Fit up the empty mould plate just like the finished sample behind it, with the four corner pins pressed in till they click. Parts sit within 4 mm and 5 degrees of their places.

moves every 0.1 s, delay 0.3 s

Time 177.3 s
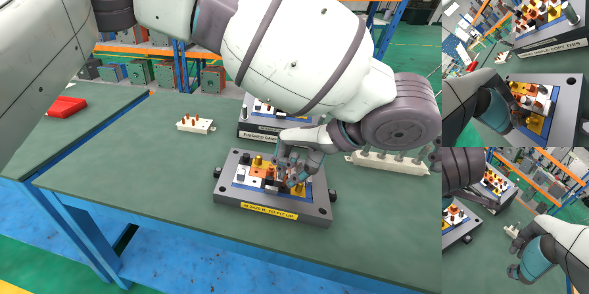C538 R604561311500600500511500599023t521537653i533579655m509580655e665525190 L540587333482598492556503417000t522457653i525429654m509444579e460491332

L500503500
hold
hold
hold
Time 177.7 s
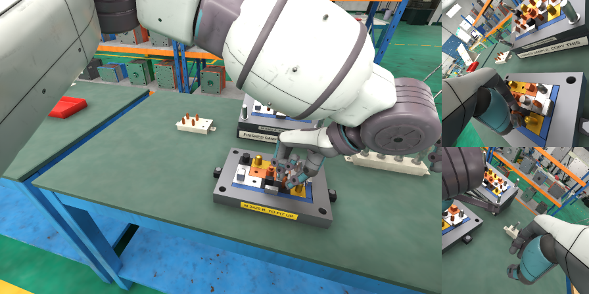C538 R604561311500600500511500599023t521537653i533579655m509580655e665525190 L540588333481598493556504417000t522457653i525429654m509444579e461492332

L500502500
L500505500
L500506500
L500505500t501496499i500504499
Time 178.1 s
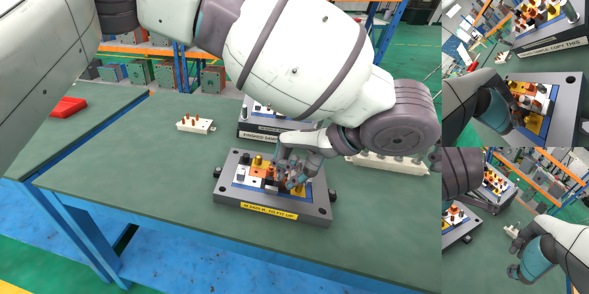C538 R604561312500600500511500599023t521537653i533579655m509580655e665525190 L540588333481598493556504417000t522457653i525429654m509444579e461492333

Lt500499500i500501500
Lt500501500i500499500
hold
L500500500t500501500i500499500
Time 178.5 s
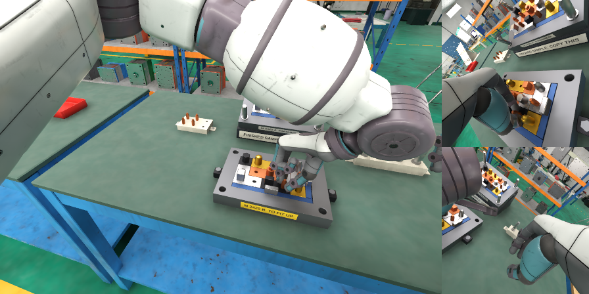C538 R604561311500600500511500599023t521537653i533579655m509580655e665525190 L540590333481598493556504417000t521457653i524429655m509444579e462493333

Lt500501500i500499500
L500498500
L500490500t500505500i499495500m500500501
L499481501i499494500m500499504
L493474508500501500500m500500506e487484495
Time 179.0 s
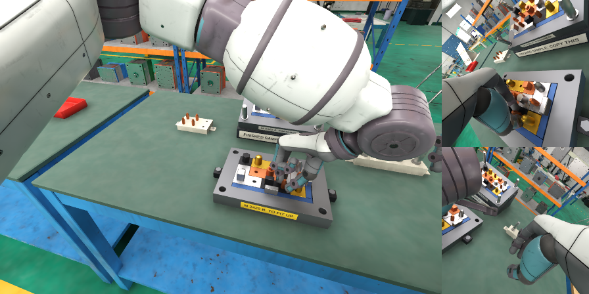C538 R604561311500600500511500599023t521537653i533579655m509580655e665525190 L540590333481598493556504417002t521458653i524427655m509444579e462493333

L486472517m500501510e477484496
L477480528500502500500e469489498
L470492536m499499504e463497501
L468498540499502500500m499500503e462502502
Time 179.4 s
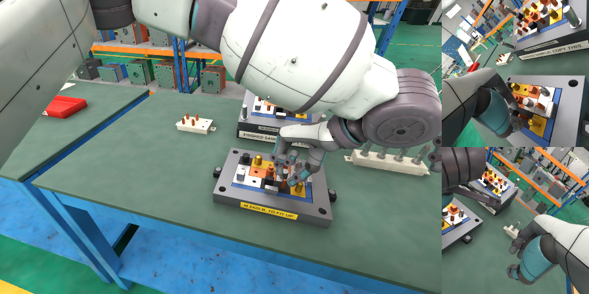C538 R603561312500600500511500599023t521537653i533579655m509580655e665525190 L539583335481598493555505417009t521463653i524421655m509444582e458489332

L468499540499503499500e461503501
L468500539500503499500m500501503e462504500
L468500539e465504499
L469500539500502500500e467504498
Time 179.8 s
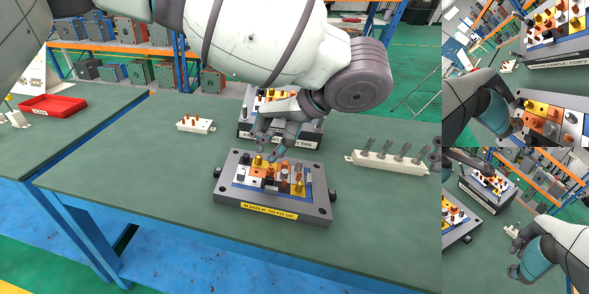C538 R604561311500600500511500599023t521537653i533579655m509580655e665525190 L528578349481598492553504415010t521463653i524421655m508444590e444487332

L469500540500503500500e468504497
L468500540500503499500e469506497
L468500539e471507497
L468500539501502499500e474508497
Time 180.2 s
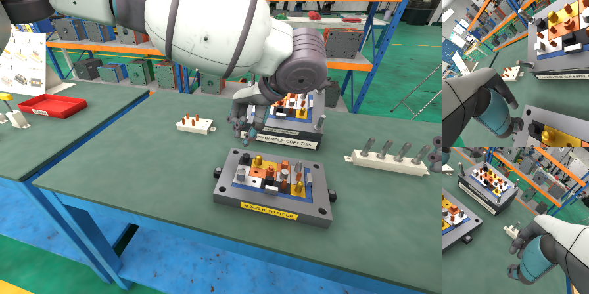C538 R604562312500600500511500599023t521537653i533579655m509580655e665525190 L514578366481598492550502413009t521463653i524421655m508445592e428489332

L469500539501503500500e472516499
L468500540500503500500e472521500
L468501540500503499500e476518499
L468501540e481512498
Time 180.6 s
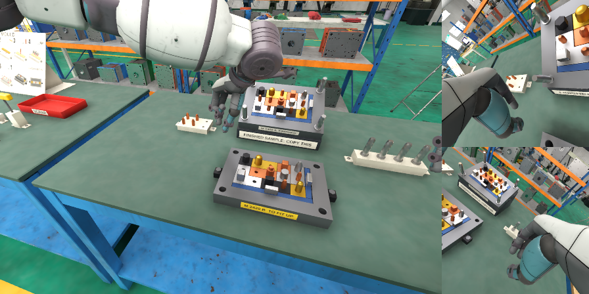C538 R604561312500600500511500599023t521537653i533579655m509580655e665525190 L500577383482598492547501412009t521463653i524421655m508445593e416492330

L469503538501502500500e485509498
L472509535500503500500e488510499
L476515531e490512500
L484518521501501499500e493512501
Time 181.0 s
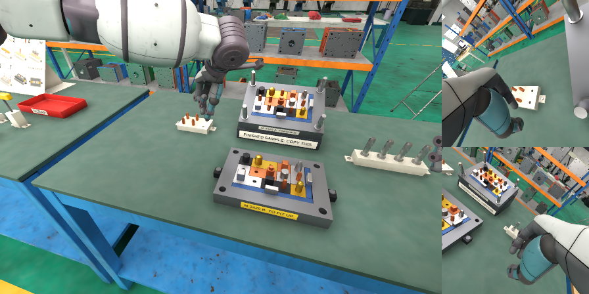C538 R604561311500600500511500599023t521537653i533579655m509580655e665525190 L486577401482598491544500410009t521463653i524421655m508445593e406499330

L493517510e496509501
L498510502
hold
L501500499
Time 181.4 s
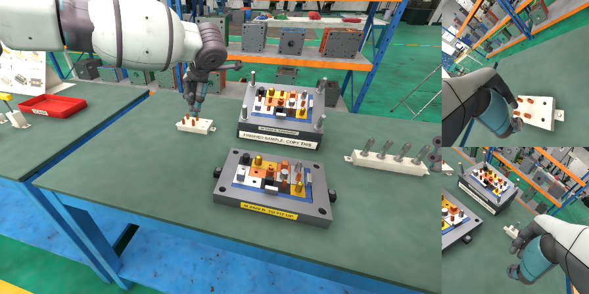C538 R604562312500600500511500599023t521537653i533579655m509580655e665525190 L476583414482598491541499409009t521463653i524421655m508445593e402504330

hold
hold
hold
L500506501
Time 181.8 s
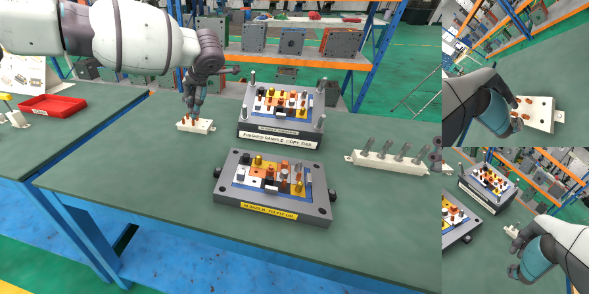C538 R604561312500600500511500599023t521537653i533579655m509580655e665525190 L475585414482598492541500409009t521463653i524421655m508445593e401505330

L499511501
L499516501
L500516501i500501500
L500513500t500497500i500504500
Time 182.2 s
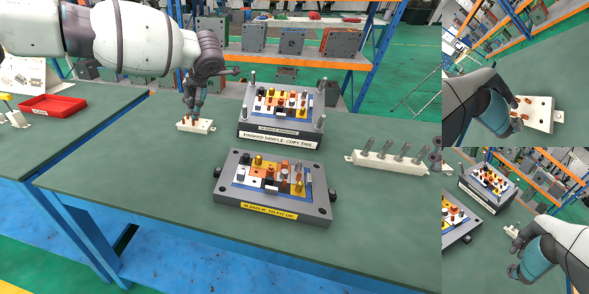C538 R604561312500600500511500599023t521537653i533579655m509580655e665525190 L475587415482598492541500409009t521463653i524421655m508445593e401506330

L500509500
L500505500t500497500i500505500
Lt500497500i500505500
Li501505500
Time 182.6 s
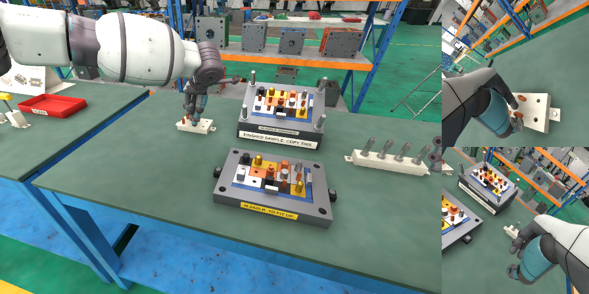C538 R604561311500600500511500599023t521537653i533579655m509580655e665525190 L475593415482598492541500409007t521462653i524423655m508445593e402509331

Lt500497500i501505500
Lt500497500i501505500
Lt500499500i500502499
Lt500497499i500505498m500500498
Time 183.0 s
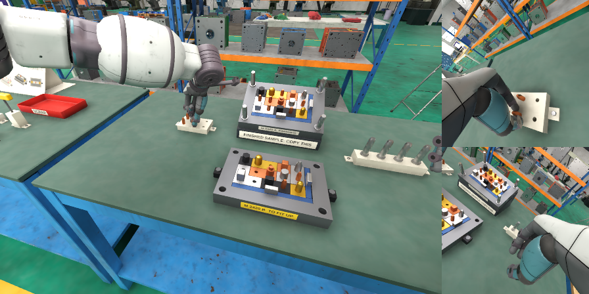C538 R604561312500600500511500599023t521537653i533579655m509580655e665525190 L475594415482598492541500409002t521459653i524428655m508445593e402510332

Lt501494498i501506497m500501496
Lt501496499i501504499
L500499500t500497499i500503499m500500496
L500493500m500500496e501494499
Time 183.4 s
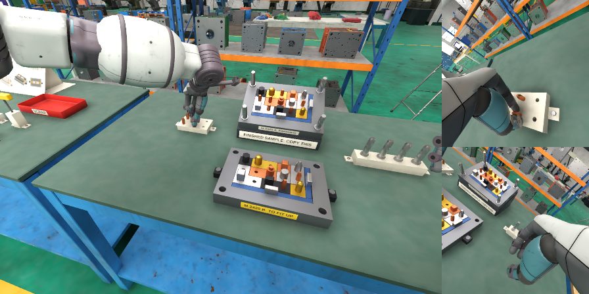C538 R604561311500600500511500599023t521537653i533579655m509580655e665525190 L475594415482598492541500409001t521458653i524430655m508445592e402510332

L500485499e501490498
L504475496m500500498e500486496
L509470491
L519469482
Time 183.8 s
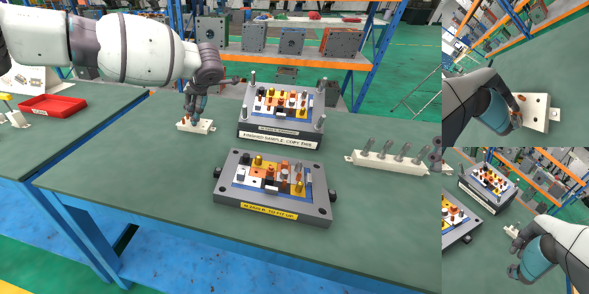C538 R604562312500600500511500599023t521537653i533579655m509580655e665525190 L475592415482598492541500409000t521458653i524430655m508446586e402509331

L528474472
L534482467e515486501
L537489464e519486502
L537495463t501495499i500504499m500500499e520489503
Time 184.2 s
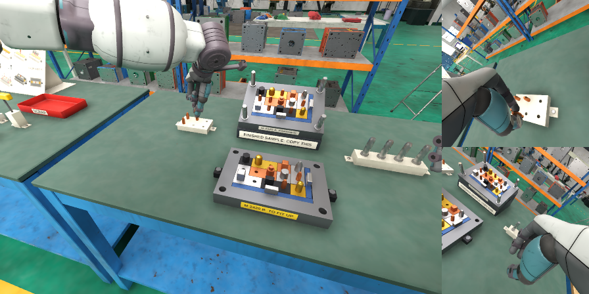C538 R604561311500600500511500599023t521537653i533579655m509580655e665525190 L481580409482598493541500409000t521458653i524430655m508446585e402503330

L538498463i501505499m500499498e523491504
L538499463t502494499m500499497e526493505
L538500462i501507498m500500497e527494505
L538500462m500500496e529495505
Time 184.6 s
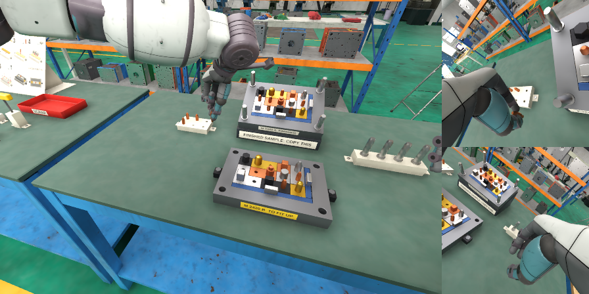C538 R604562312500600500511500599023t521537653i533579655m509580655e665525190 L496576393482598493541501409000t521458653i524430655m508446585e409498331

L538500463t501493498e530494504
L538500463e531496504
L537500463e533496503
L537501463t501496499i501504499e535495502
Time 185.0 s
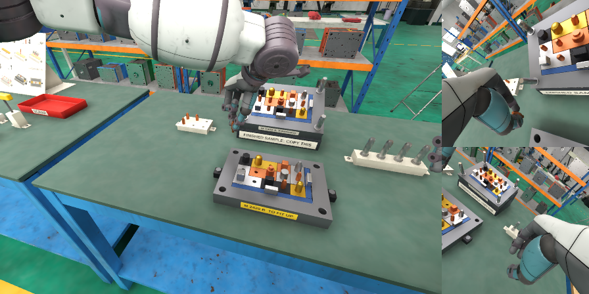C538 R604562312500600500511500599023t521537653i533579655m509580655e665525190 L512576377482598493541501409000t522458653i524430655m508445581e421495333

L536502465m500500501e535498502
L530511471t501497499i501503499m500500503e531504503
L522521479m500500504e524509504
L511524489e514510504
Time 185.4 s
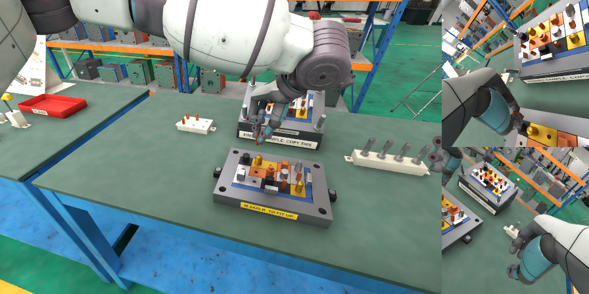C538 R604561312500600500511500599023t521537653i533579655m509580655e665525190 L529576361482598493541501409000t522458653i525430655m508445580e435493334

L503520497m500500502
L500511500
L500504500500500499500
hold
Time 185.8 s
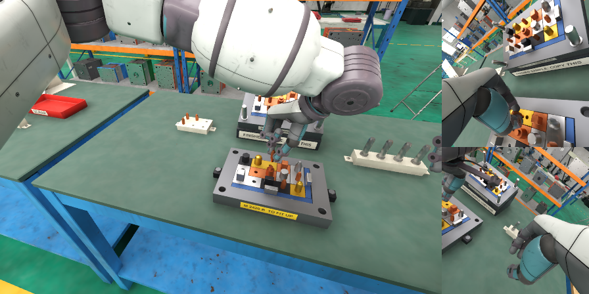C538 R603562312500600500511500599023t521537653i533579655m509580655e665525190 L536584353482598493541501409000t522458653i525430655m508445583e446495335

hold
L500500500501500501500
L500501500502501502500m500501501
L500502500503501502500
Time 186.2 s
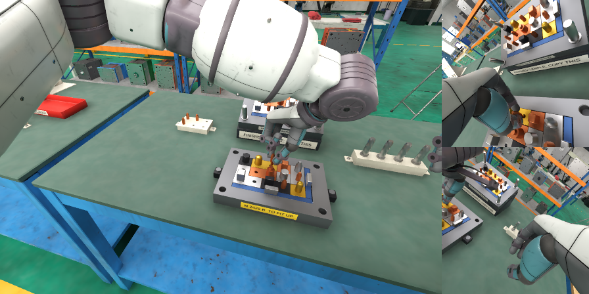C538 R604562312500600500511500599023t521537653i533579655m509580655e665525190 L536586353483598493541500409000t522458653i525430655m508445584e447497336

L500502499504501502500
L500503499
L500503500
L500503501
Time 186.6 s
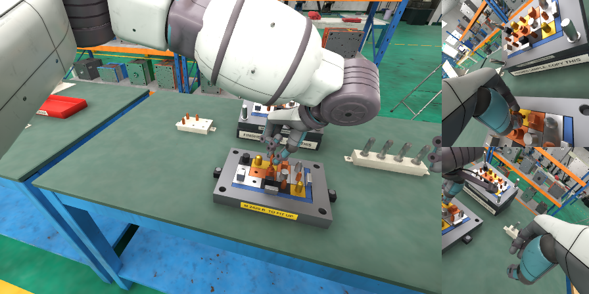C538 R604562312500600500511500599023t521537653i533579655m509580655e665525190 L536586353480598496540504408000t522458653i525430655m508446585e448497336

L500503501
hold
hold
hold
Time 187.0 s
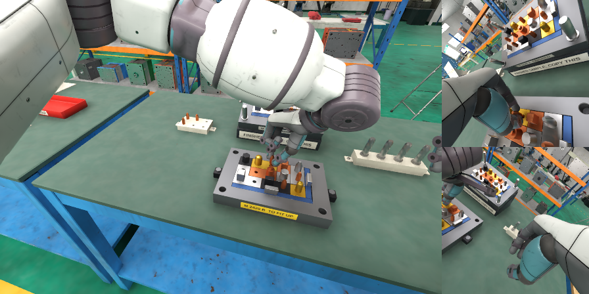C538 R604562312500600500511500599023t521537653i533579655m509580655e665525190 L536588353480598498539506408000t522458653i525430655m508446585e449497336

L500502500
L500504500
L500506500
L500505500t501498500i500503500
Lt500499500i500501500
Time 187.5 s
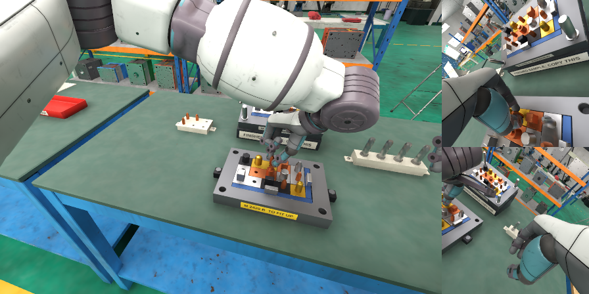C538 R604562312500600500511500599023t521537653i533579655m509580655e665525190 L536588354480598498540506408000t522458653i525430655m508446585e449498336

Lt500501500i500500499
Li500499500
Lt500501500i500499500
Lt500501500i500498500
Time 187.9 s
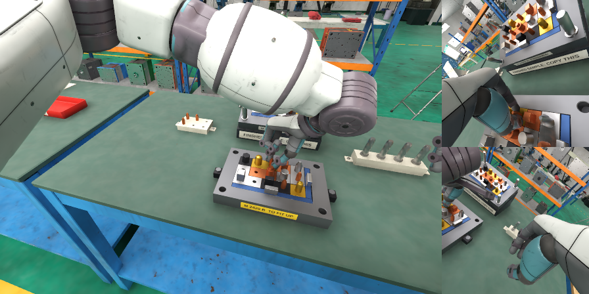C538 R604562312500600500511500599023t521537653i533579655m509580655e665525190 L536590353480598498540506408000t522458653i525429656m508446585e450499336

L500498500i500499500
L500490500t500504500i500496500
L499479500t500505500i499493500m500500503e497486495
L496467504500502500500t500504500m500500506e489480493
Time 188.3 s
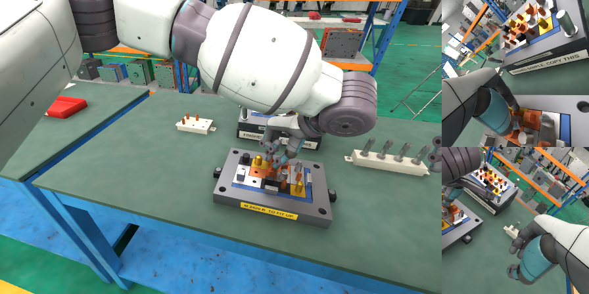C538 R604562312500600500511500599023t521537653i533579655m509580655e665525190 L536590353480598498539506408002t522460653i525428655m508446585e450499336

L492460509500505500500t500501500m500500506e479478492
L485460517499510500500i499498500m500500503e468481492
L478465525499515500500m500500503e457486492
L473474532499518499500e449492492
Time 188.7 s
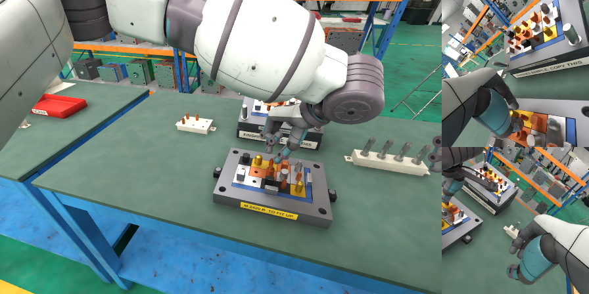C538 R603562311500600500511500599023t521537653i533579655m509580655e665525190 L536582354480598498538506408009t521464653i524422655m509446588e447494334

L470481536499521499500e444502493
L468487538499522500500e440522498
L467492539500522499500
L465498540500522499500
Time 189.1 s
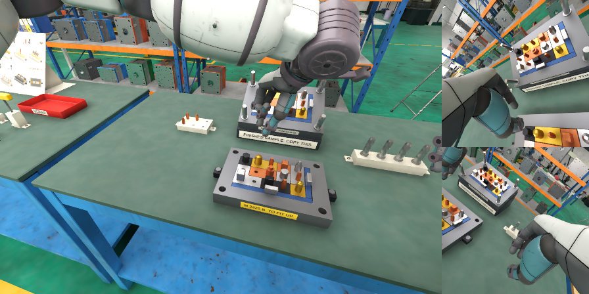C538 R603561311500600500511500599023t521537653i533579655m509580655e665525190 L527567364480598501519505402010t522464653i523420655m509446592e430487331

L466499540500523499500
L466500539499523499500e453518487
L466501539499523499500e460516487
L466503540500523499500
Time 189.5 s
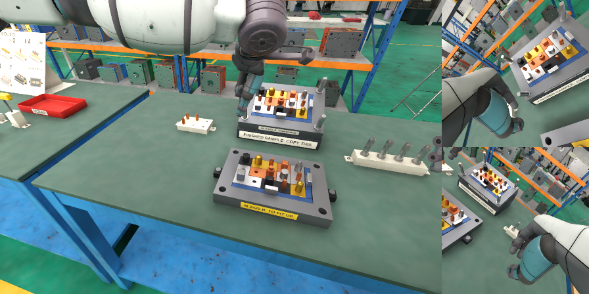C538 R604561311500600500511500599023t521537653i533579655m509580655e665525190 L513562381480598506486503401010t522464653i523420655m509446593e406496329

L466506540500523499500
L466510540499522499500
L468514539499522500500e483519495
L470521537499521500500e489519498
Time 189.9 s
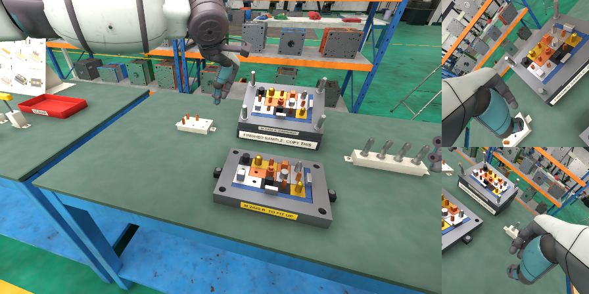C538 R604562312500600500511500599023t521537653i533579655m509580655e665525190 L499563398483598511453501412010t522464653i523420655m509446593e389504324

L473527533500518499500
L478536526500514500500
L484538518500510500500
L492532510500505500500e499514502
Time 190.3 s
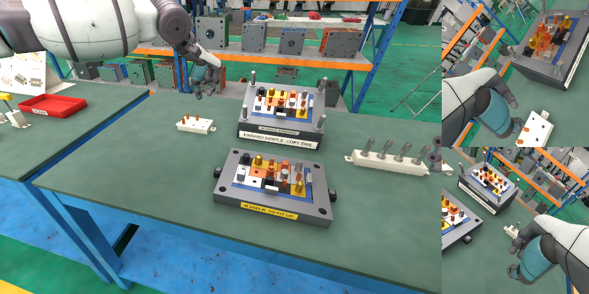C538 R604561312500600500511500599023t521537653i533579655m509580655e665525190 L486568415486598514427499432010t522464653i523420655m509446593e381512322

L497523504500502500500
L500511500
hold
L500500500
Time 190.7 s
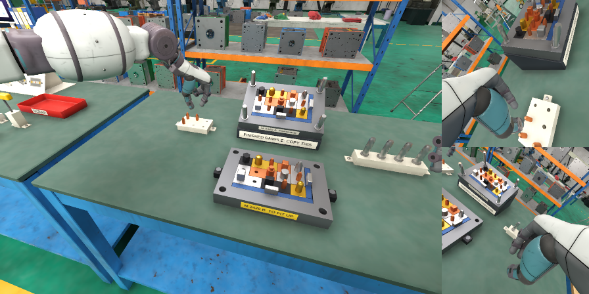C538 R604561311500600500511500599023t521537653i533579655m509580655e665525190 L478583423488598515417499444010t522464653i523420655m509446593e380521323

hold
hold
hold
L500505500
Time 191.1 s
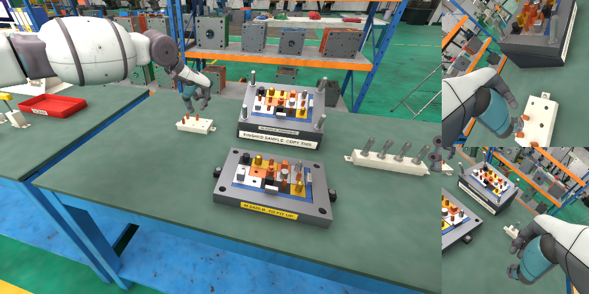C538 R604561311500600500511500599023t521537653i533579655m509580655e665525190 L478586424488598515417499444010t522464653i523420655m509446593e380522323

L500511500501500500500
L499515500
L499516500t500499500i500503500
L500513500t500496500i501506500
L500509500
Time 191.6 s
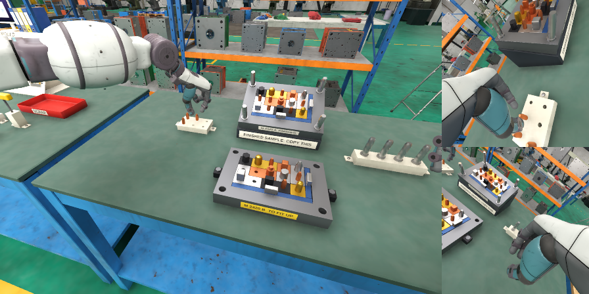C538 R604561311500600500511500599023t521537653i533579655m509580655e665525190 L478589424488598516417499444010t522464653i523420655m509446593e380523323

L500504500t500496500i501506500
L500502500t500497500i501506500
Lt500497500i501506500
Lt500496500i501506500
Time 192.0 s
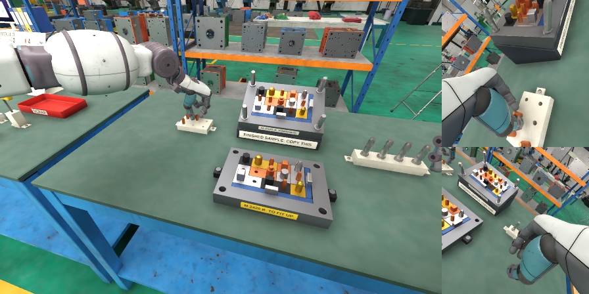C538 R604561311500600500511500599023t521537653i533579655m509580655e665525190 L478594423488598516417499444004t522460653i524425655m509446593e380526323

Lt500499500i500503499
Lt500495498i500506497m500500497
Lt501494498i501507497m500501496
Lt501491498i501508498
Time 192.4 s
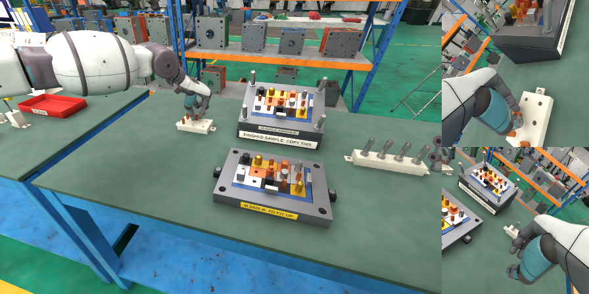C538 R604561311500600500511500599023t521537653i533579655m509580655e665525190 L478594424488598516417499444000t522459653i525430656m509446593e380526324

Lt501492498m500500496
L500499500m500500496
L500493500m500500496e501493500
L500485499m500500496
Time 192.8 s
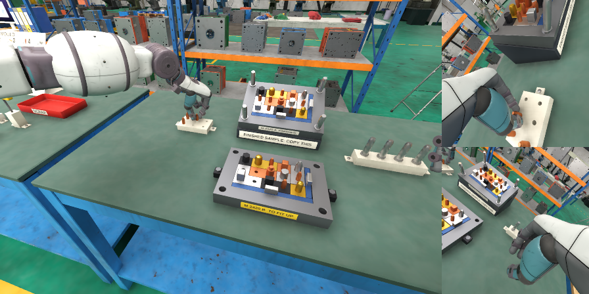C538 R604561311500600500511500599023t521537653i533579655m509580655e665525190 L478594424488598516417499444000t521458653i524430655m509447589e380526324

L503474496
L506469490m500500496
L513467479
L520471467m500499497e495484494
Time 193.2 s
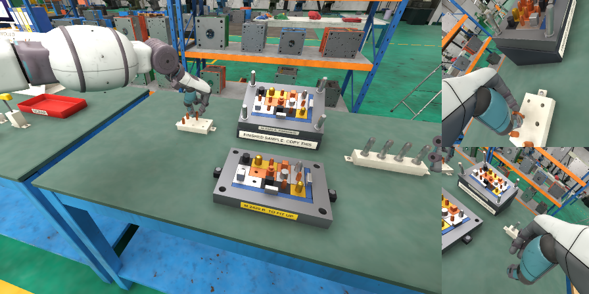C538 R604561311500600500511500599023t521537653i533579655m509580655e665525190 L478590423488598516417499444000t521458653i524430656m509447584e380524323

L525478460e496483494
L527485457e498487496
L528493455m500498498e500491498
L529494455e501492499
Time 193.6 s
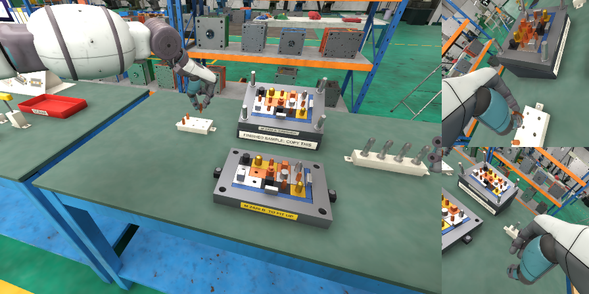C538 R604562312500600500511500599023t521537653i533579655m509580655e665525190 L485577413489598517417500444000t521458653i524430656m509446580e378519321

L528498455e504493501
L528499455e506492502
L529499455e507492503
L529500454e511492505
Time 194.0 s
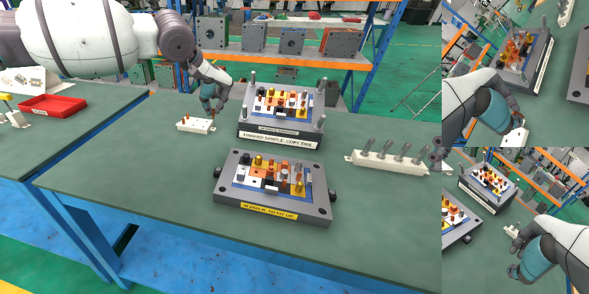C538 R604561312500600500511500599023t521537653i533579655m509580655e665525190 L497574393488598517417500444000t521458653i524430656m509444578e378514320

L528501454499500500500e512493506
L528502455e514492507
L528505455e518493509
L528509456e521496511
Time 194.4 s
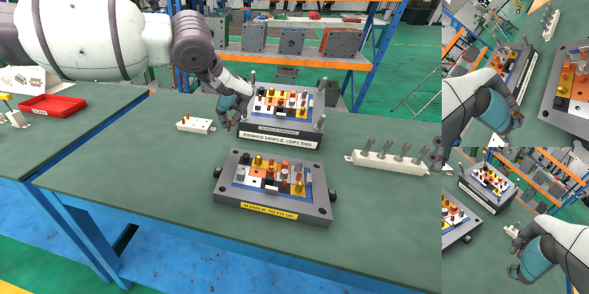C538 R604561311500600500511500599023t521537653i533579655m509580655e665525190 L509573373488598517417500444000t521458653i524430656m509444578e381511321

L525517461e523500512
L521524468e520505512
L513524480e513507509
L505520491499500499500
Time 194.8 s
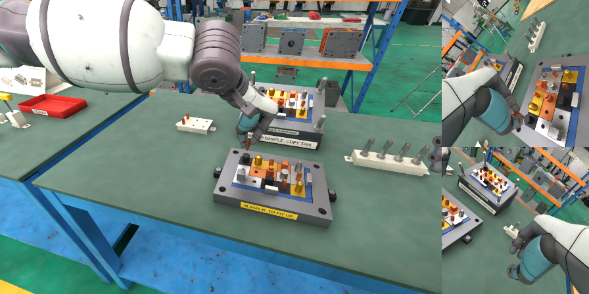C538 R604562312500600500511500599023t521537653i533579655m509580655e665525190 L521576354489598516417500444000t521458653i524430656m509444578e389508325

L501511497
hold
L500500500
hold
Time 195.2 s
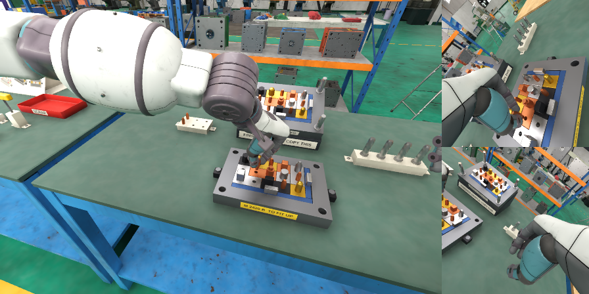C538 R603562312500600500511500599023t521537653i533579655m509580655e665525190 L526586347489598516417500444000t521458653i524430656m509444578e395511329

hold
L499501501501500499500
L499501500501501498500
L498501500501501497500
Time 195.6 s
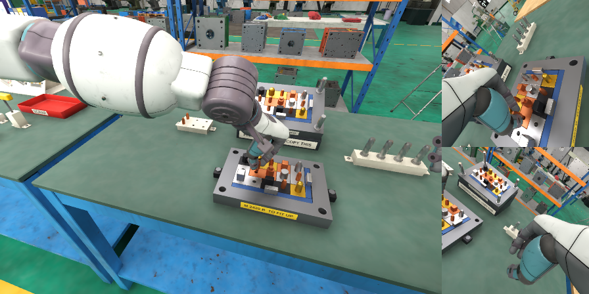C538 R604562312500600500511500599023t521537653i533579655m509580655e665525190 L526586346489598515417500444000t521458653i524430656m509444578e395512329

L499502500501501497500
L500503500501500498500
L500503500
L500503501
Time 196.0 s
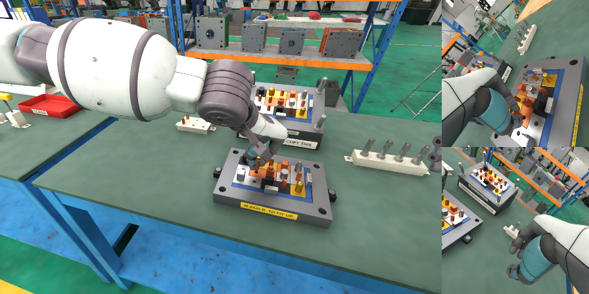C538 R604562312500600500511500599023t521537653i533579655m509580655e665525190 L526586347493598517417503445000t521458653i524430656m509444578e393513329

L500503501
L500502500
Lt502494498i501508497
hold
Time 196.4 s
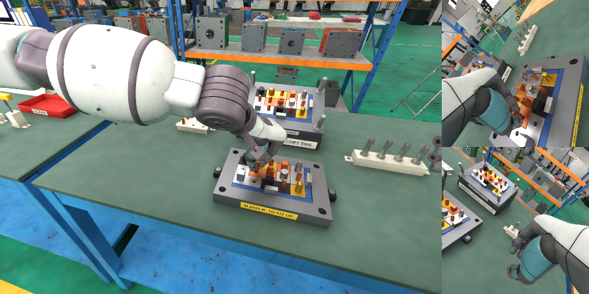C538 R604562312500600500511500599023t521537653i533579655m509580655e665525190 L526588347494598518417505445000t521458653i524430656m509444578e392514328

hold
L500502500
L500504500
L500506500
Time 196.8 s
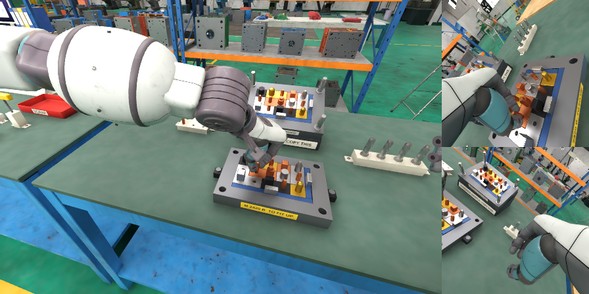C538 R604562312500600500511500599023t521537653i533579655m509580655e665525190 L526588347494598518417505445001t521458653i524431655m509444578e392515329

L500505500t502495499i501505498
Lt500498500i500502500
Lt500501500i500499500
hold
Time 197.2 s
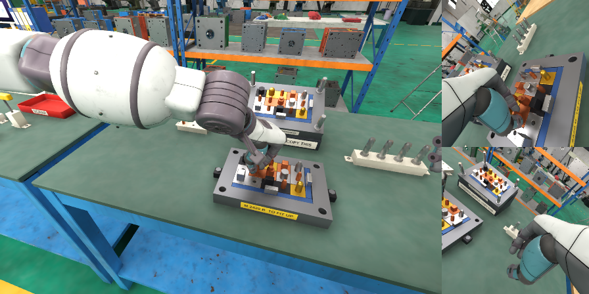C538 R604562312500600500511500599023t521537653i533579655m509580655e665525190 L526590347494598518417505445001t521459653i524431655m509444578e392516329

Lt500501500
Lt500501500i500499500
L500498500
L500489500t500505500i499495500m500500501e499492498
